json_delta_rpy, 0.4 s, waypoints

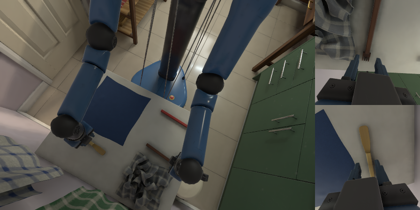R 682 -117 824, 12 0 -99, 98 -16 12, 39. L 598 293 823, 0 0 -100, -99 13 0, 44. Base. Camera 605 140 1521, -30 -6 -95, -45 89 8

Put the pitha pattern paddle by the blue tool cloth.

{"right": {"position": {"x": 6.1, "y": 0.9, "z": -30.5}}, "left": {"position": {"x": 1.6, "y": -1.1, "z": -32.5}}, "base": {"forward": -0.2, "left": -0.2, "turn_left": 0.0}}
